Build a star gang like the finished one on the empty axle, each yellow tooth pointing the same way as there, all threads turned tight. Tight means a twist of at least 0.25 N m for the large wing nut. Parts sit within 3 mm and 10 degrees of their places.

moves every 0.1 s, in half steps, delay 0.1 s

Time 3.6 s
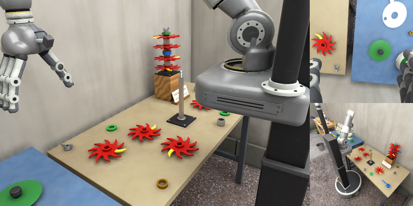C523 R418551399500600500445500417152t500408676i530590678m500590678r470590678e503451438

hold
Ri500503499r500503499
Ri500513494r500513494
Ri500520490r500520490
Ri500527483r500527483
Ri500521485r500521485
Ri500513490r500513490
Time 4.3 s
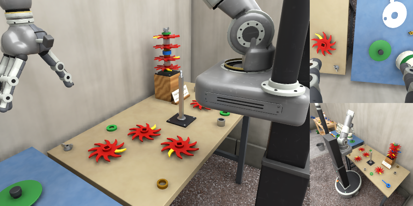C523 R418551399500600500445500417152t500407676i530618663m500590678r470618663e503451438

Ri500507494r500507494
hold
Rt500501500m500499500
R502504505t500509500m500491500
R503510515500502500500t500512500m500488500
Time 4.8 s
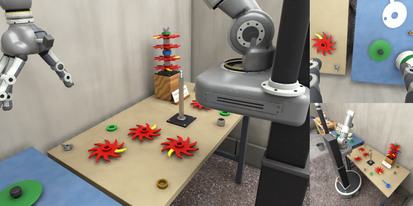C523 R418552399500600500445500417152t500410676i530625657m500587679r470625657e503451438

R506522531501504503500t500511499m500489499
R509536548502506505500t500509499m500490499
R511548565503510506500t500507500m500489500
R514556576505512507500t500507500m500488500
R517562579505514507500t500507500m500488500
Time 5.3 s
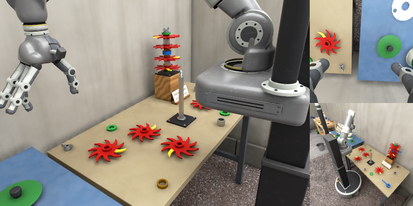C523 R420563414496600503439500421119t500425676i530625657m500567678r470625657e506450443

R517562579507516508500t500507500m500488500
R517564579508518511500t500508500m500488500
R516564576508518511500t500508499m500488500
R519566576509518509500t500509499m500488496
R519566576510520510500t500509500m500489492
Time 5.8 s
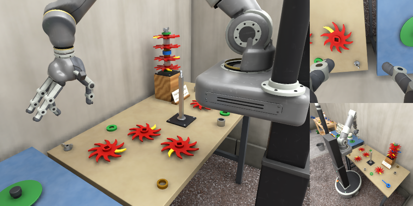C523 R425581436488599511426499433089t500436676i530625657m500548677r470625657e507451447

R517566575510520510500t500510500m500494494
R517566575510520510500t500510500m500497496
R517568575512520511500t500510500
R515568574513522509500t500511494e469524486
R516566572513520509500t500503500i500499501m500495499r500499501
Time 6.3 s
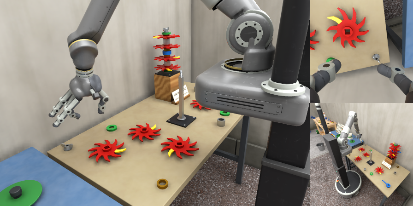C523 R429600457483596524414497449067t500451675i530625657m500541670r470625657e501456446

R517566575513520509500t500512500i500494505m500483496r500494505
R516564576512520507500t500504496i500500501m500500499r500500501
R512562579512518507500t500509498i500498502m500495499r500498502
R513558582512516507500t500512496i500493506m500489496r500493506
R514554584513516505500t500498497i500502498m500505501r500502498
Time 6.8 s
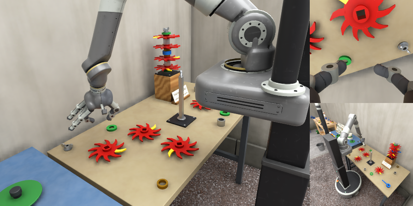C523 R434618479483591537406496465044t500462672i530621661m500529667r470621661e490467440

R510548587513516505500t500495496m500512503
R509544586512514504500e467556498
R508538579510510503500m500506501
R505534566507508504500
R501526546
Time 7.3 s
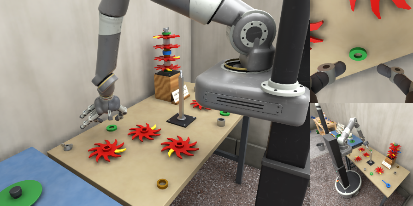C523 R437630501485587547403496477059t500458667i530624657m500541670r470624657e481481440

R498518526502502501500
R499510515503502499500
hold
hold
hold
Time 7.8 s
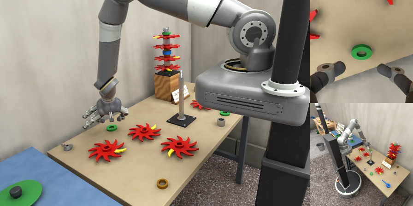C523 R437633505486587548402496478060t500458667i530625657m500541670r470625657e480485442

R500500500
R497508505
R496518512
R494530520
R491536525
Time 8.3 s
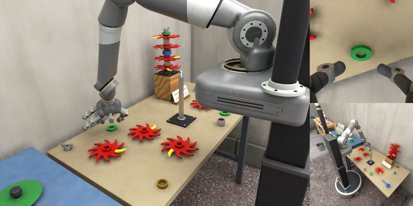C523 R436637508486587548402496478060t500458667i530625657m500541670r470625657e479489443

R491536525
R494532520
R497522514
R497512510
hold
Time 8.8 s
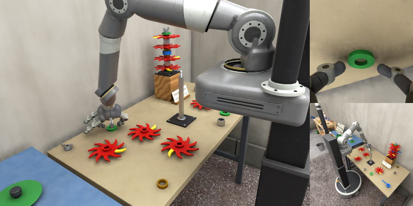C523 R434644513486587548402496478060t500458667i530625657m500541670r470625657e477497447

hold
R500500500
hold
R500502500t500502498m500496494
R500510500t500505492m500495493
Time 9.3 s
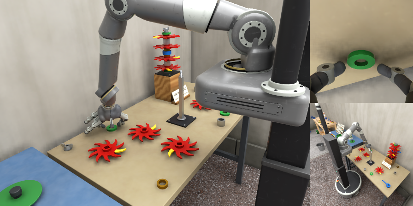C523 R434645513486587548402496478058t500458667i530625657m500539668r470625657e477497447

R500518500t500505491m500496492
R500514500t500503494m500496495
Rm500496497
Rt500500498m500496499
Rt500501500m500495500
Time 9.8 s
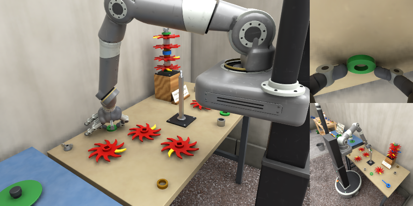C523 R434647513486587548402496478046t500463658i530625657m500533660r470625657e476500446

Rt500503500m500499500
Rt500504501m500501500
R500502500i500497502m500492497r500498502
Rt500508499i500494505m500483493r500494505
Rt500512496i500492506m500476489r500493506
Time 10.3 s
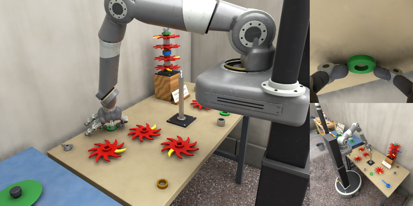C523 R434647513486587548403496478044t500464659i530622658m500531660r470622659e476500446

Ri500492506r500492506
Rt500513494i500492506r500492506
R503502499500500500500i500492506m500478490r500492506
R503500499r500492505
R503498499i500492506r500492505
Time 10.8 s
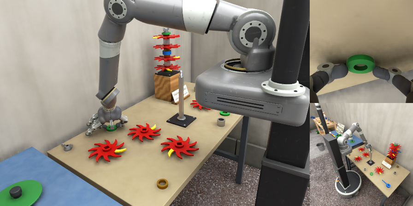C523 R434647513485587547403495478043t500464659i530618662m500531660r470610668e476499446

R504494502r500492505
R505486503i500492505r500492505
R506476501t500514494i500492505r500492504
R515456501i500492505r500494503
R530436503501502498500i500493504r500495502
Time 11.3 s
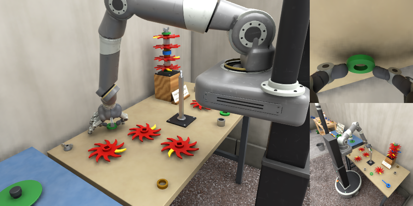C523 R436641513485587548403495478043t500464659i530607669m500531660r470598675e477494445

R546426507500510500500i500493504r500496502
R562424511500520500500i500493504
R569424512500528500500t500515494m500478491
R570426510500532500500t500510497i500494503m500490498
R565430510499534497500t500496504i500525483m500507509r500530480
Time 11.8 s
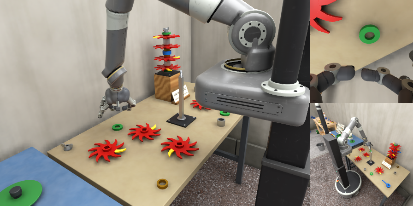C523 R452620515494586550400494497004t500479653i530598674m500507651r470594677e488473447

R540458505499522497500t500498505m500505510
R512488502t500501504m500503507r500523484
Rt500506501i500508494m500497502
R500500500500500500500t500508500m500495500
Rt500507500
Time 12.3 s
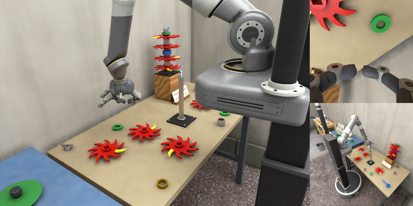C523 R457614516499587550400495507004t500482658i530625656m500509660r470625657e492467450

R498502499t500497500m500510500
R491508495t500486500m500519500
R485518490500498500500t500479502m500526502
R477532483500494500500t500479508m500524510
R468542476500490500500t500484509
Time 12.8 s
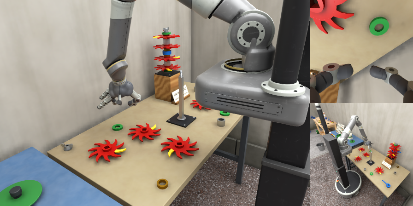C523 R454618514498587550400495505044t500467661i530625657m500533664r470625657e489471449

R462550469501488498500
R461550468500488500500
R462544473500488500500
R468534483500492500500
R479524493
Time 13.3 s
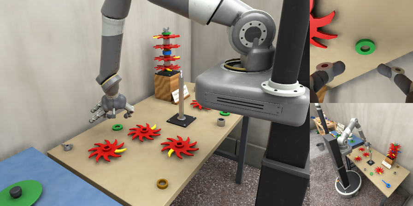C523 R444631507494587550400496495061t500457669i530625657m500541670r470625657e481482444

R491514500499498502500
R497506501
hold
hold
R499508506
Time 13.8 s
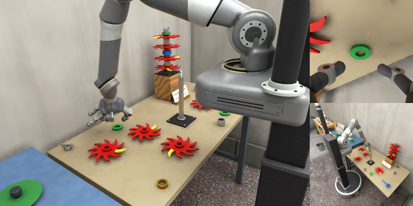C523 R442633507493587549400496494061t500457668i530625657m500541670r470625657e481484444

R500518513
R499530520502500501500
R497536523502498501500
R498536521
R499530520
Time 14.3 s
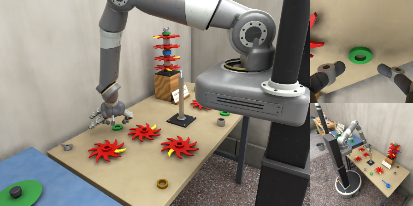C523 R442641512493586550400496493061t500457668i530625657m500541670r470625657e478493445

R500522516
R500512509
R501506503
hold
hold
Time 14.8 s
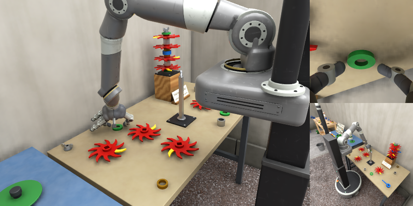C523 R442644514493586550400496493061t500457668i530625657m500541670r470625657e477496446

R498510499t500502497m500496494
R498520499t500505493m500495493
Rt500504493m500495493
R499508497500500500500t500503495m500496495
Rm500496497
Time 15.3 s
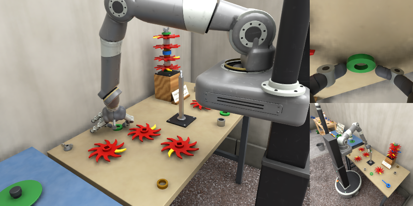C523 R442647514493586550400496493049t500462660i530625657m500534662r470625657e476499446

Rt500501498m500496499
Rt500502499m500495500
Rt500503500m500499500
Rt500501502m500496498
Rt500507500i500497503m500488495r500495504
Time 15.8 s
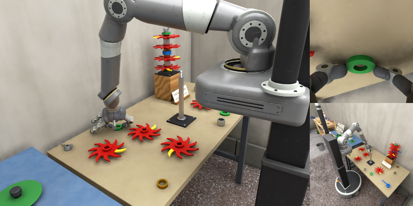C523 R442647514493586550400496493046t500463658i530625657m500532661r470625657e476499446

Rt500512497i500493506m500479490r500493506
Rt500514495i500492507m500477489r500493506
Rt500515494i500492506r500492506
Ri500492506m500477490r500492506
R501500503i500492506r500492506
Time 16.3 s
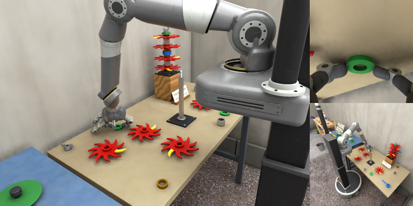C523 R441647514492586550400495493045t500463660i530619662m500531660r470614666e476499445

R502498501t500515493i500492506r500492505
R502494501t500515492r500492505
R504486502i500492506r500493504
R506476501i500492505r500493504
R513456500i500492505r500494503
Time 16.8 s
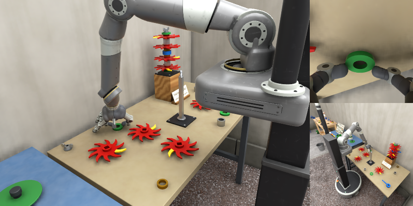C523 R442644514493586550400496493042t500464659i530610668m500529660r470602673e477496446

R526438502500504500500t500514493i500492505r500495502e523438508
R542428506500512500500i500492505r500496502
R553424510500520500500r500496501
R559422509498526499500
R561422510499532497500
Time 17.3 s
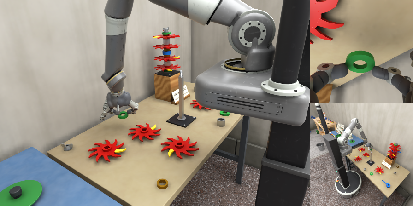C523 R452626515497586551400495504042t500464659i530600674m500529660r470595676e483481447

R561424510501536498500
R558426510501538498500
R554426509498538499500
R556426509498540499500
R556426509499542497500
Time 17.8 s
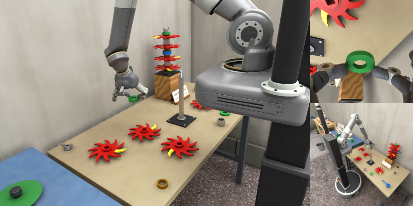C523 R470603518517586548409495541042t500464659i530600675m500529660r470595676e500459453

R554426509499542497500
R553428510500542500500
R557428512500544500500
R560430511499544497500
R561434512499542497500m500480491
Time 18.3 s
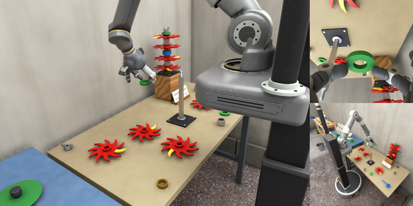C523 R487583521534586537432495573042t500464659i530600675m500529660r470595676e512449454

R568440513500540500500
R576444515500540500500
R583456515498536499500
R587468515499534497500
R591478517501532498500
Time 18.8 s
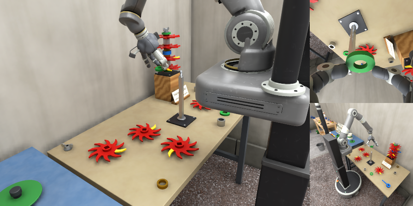C523 R509570524545586522462496592042t500464659i530600675m500530661r470595676e524442454

R587488515500526500500
R578498512498518499500
R562504511499512497500
R542506506501506498500
R525506504
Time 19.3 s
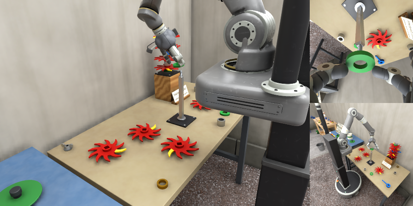C523 R528570527548586515478496597042t500464659i530600675m500530661r470595676e529440457

R511502501
hold
hold
hold
hold
R502502501495500513500
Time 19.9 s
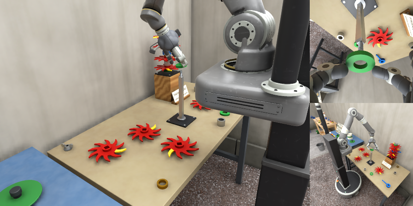C523 R529570527548586515477496597042t500464659i530600675m500530661r470595676e530440457

R503506504493500526500
R506510506496500520500
R502514501498500508500
R496520498
R498526499
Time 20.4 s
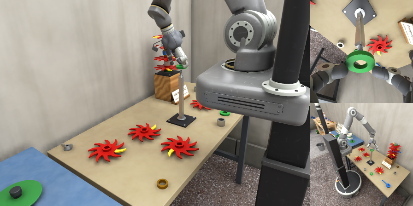C523 R529573528537592512478497597042t500464659i530600675m500530661r470595676e534439459

R503528499
R502528501
R500528500
R498528499e493512517
R500522500
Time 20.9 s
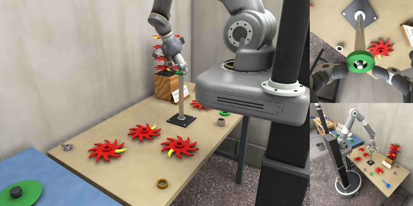C523 R529581528537592512478497597042t500464659i530600675m500530661r470595676e531442463

R502518501
R498518499
R496520503t500515495m500484494r500500501
R494530506502500496500
R495534509503500495500t500514496
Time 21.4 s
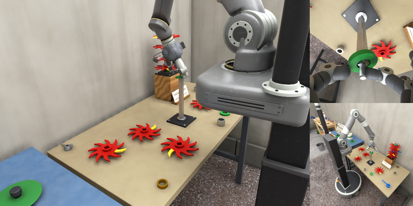C523 R530586527538592511478497598024t500468657i530600675m500516655r470595676e528445465

R496502503500500500500r500499500
Rt500516493m500491501
Rm500489497
hold
R497504501
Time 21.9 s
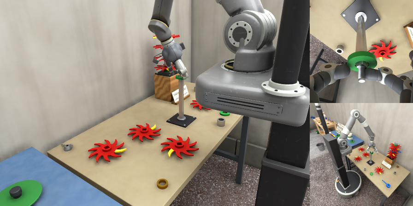C523 R530586527538592511478497598023t500468659i530600675m500514654r470594676e528444465

hold
hold
R496504507
R496504512
hold
hold
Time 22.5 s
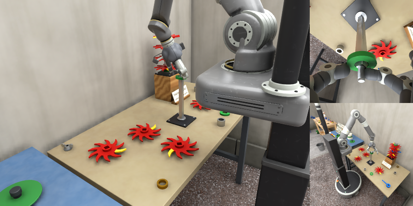C523 R530586528539592511478498598023t500467660i530600675m500513654r470594676e528445466

R499502502500500500500
hold
Rm500490496
hold
hold
R500500500500500500500
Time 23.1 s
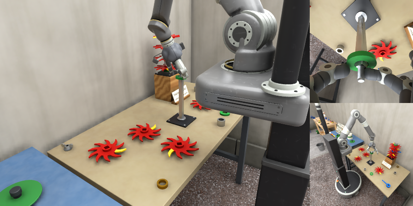C523 R530586528539592511478498597023t500467660i530600675m500513654r470594676e528445466

hold
Rm500489495
hold
R500500500500500500500
hold
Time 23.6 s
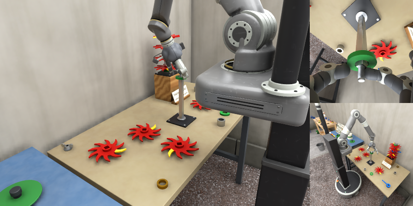C523 R530586527539592511477498597023t500468660i530600675m500514654r470594676e528444465

Rm500488494
Rt500515493
Rt500511496m500491496
Rt500504499m500497499
Rt500499501m500501500
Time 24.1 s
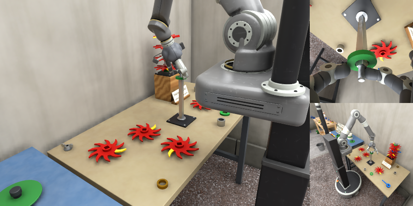C523 R530586527539592510477499597023t500468660i530600675m500514654r470594676e528444465

Rt500498503m500502500
Rt500497506m500503500
Rt500499502
Rt500501498m500503501
Rt500504493
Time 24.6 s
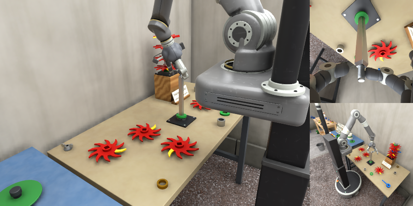C523 R530586527539592511478498597028t500465664i530600675m500516654r470594676e528444465

Rt500505495
Rt500504496m500502501
Rt500501498i500507496m500507502r500509496
Rt500498499i500514491m500512503r500519489
Rt500496500i500518488m500511504r500520488
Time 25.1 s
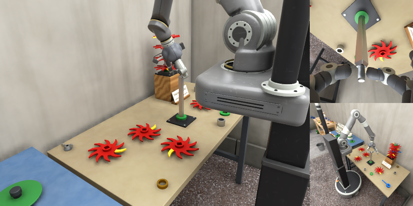C523 R530586527539592511478498597028t500470657i530603673m500522656r470599674e528444465

Ri500516488m500508503r500518488
Rt500497500i500511491r500513491
Rr500508494
Ri500505496m500501501r500504496
hold
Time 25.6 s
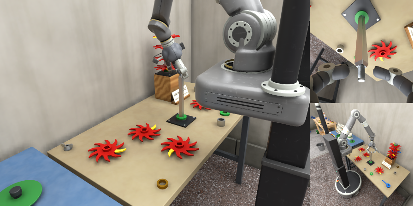C523 R530586527539592511478498597042t500466657i530620661m500531659r470623658e528444465

Ri500504496r500503497
Ri500502498r500503497
Rr500503497
Rr500503497
Rr500503497
Rr500503497
Rr500503497
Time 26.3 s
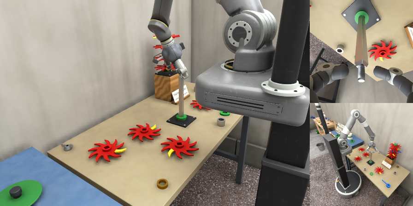C523 R530586527539592511478498597043t500466657i530625657m500532660r470618663e528444465

Rr500507494
hold
Rr500507493
Rr500503497
Rt500497502m500504502r500502498
R497500505t500495505m500505504r500503498
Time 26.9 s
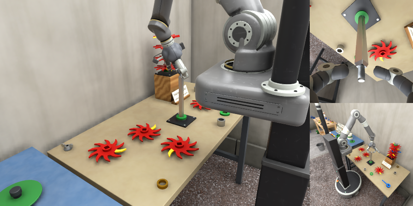C523 R530586527539592511478498597043t500466657i530625657m500532660r470622659e528444465

R497500510502502501500r500504496
R498498508r500502498
R498494504m500501501
R494486499
R485480494
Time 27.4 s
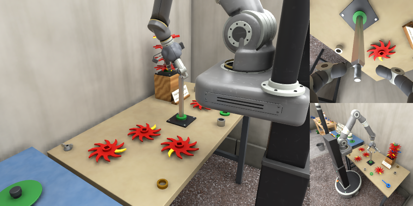C523 R529585529538592511479497598054t500461663i530625657m500537664r470625656e529444465

R462478487
R442478476
R424488464501498498500
R416502453501494498500
R415516446501490498500
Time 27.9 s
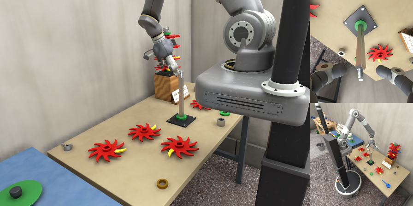C523 R515581522538592512477497597054t500461662i530625657m500538665r470625657e524444459

R419524439499486497500
R423530436499484497500
R425534437501482498500
R427536436501480498500
R428538435499478497500
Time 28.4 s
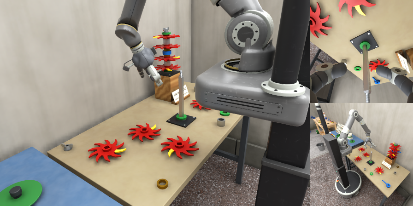C523 R492588505539590518463497593054t500461662i530625657m500538665r470625657e512449453

R431538434499476497500
R432538437501476498500
R431538434501476498500
R431540434501476498500
R430540436501476498500e457536470
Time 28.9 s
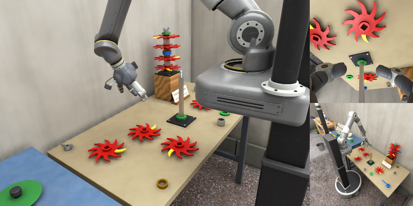C523 R473599487536589527443498582054t500461662i530625657m500538665r470625657e498458444

R430538436501476498500e458538469
R432538437503476499500e459542462
R430540436503478499500
R430540436501480498500
R428540439501480498500
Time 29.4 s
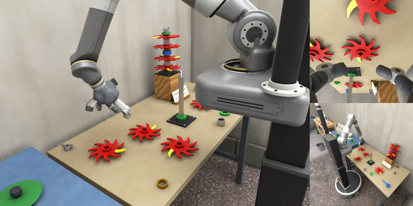C523 R453610469532588536426499567054t500461662i530625657m500538665r470625657e486470433

R431540443503482499500
R435540447502486501500
R446538457500490500500
R457536470500492500500
R474530486
